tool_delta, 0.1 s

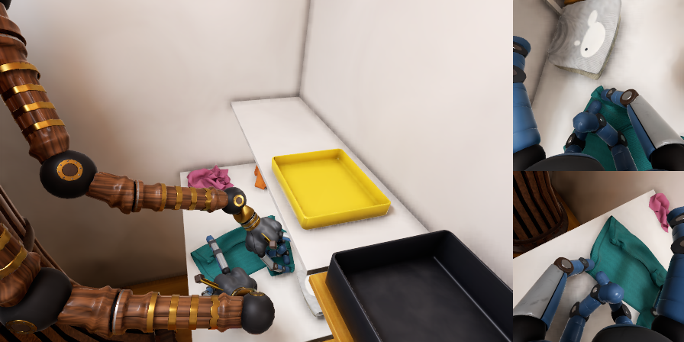R -85 797 502, -35 67 66, 88 1 47, 11, tips 0 -25 182, 140 0 161, 0 6 176, 26 0 113. L 117 795 580, 61 76 -20, -30 -1 -96, 6, tips 0 20 182, 139 0 161, 0 -6 176, 26 0 113. Camera 1615, 2 59 81, 100 -3 0

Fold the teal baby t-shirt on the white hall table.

R499501502499500499493t500509500i500500500m500500500r500500501 L497498503501499500499t500499500i500500499m500500500r500500500
